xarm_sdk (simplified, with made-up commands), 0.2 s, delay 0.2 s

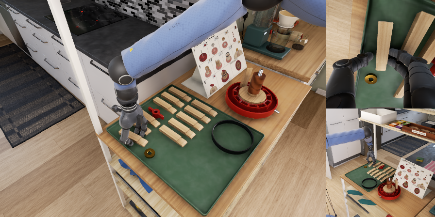R 838 107 27, 0 -1 -100, 46 -89 1, 40, tips 0 -32 176, 15 31 178, -15 31 178. Base. Camera 295 295 736, 61 -38 -69, -53 -85 -1
arm.set_servo_cartesian([837.8, 107.2, 27.0, 179.6, 0.3, 27.4])
arm.set_gripper_position(222)
arm.move_thumb(0.0, -31.5, 176.1)
arm.move_index(15.2, 30.9, 178.0)
arm.move_middle(-15.2, 30.6, 177.7)
base.move(0.0, 0.0, 0.0)

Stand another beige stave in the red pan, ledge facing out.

arm.set_servo_cartesian([836.2, 108.8, 25.8, 179.7, 0.3, 27.4])
arm.set_gripper_position(179)
arm.move_thumb(0.0, -27.4, 176.1)
arm.move_index(15.2, 26.1, 178.0)
arm.move_middle(-15.2, 26.6, 177.7)
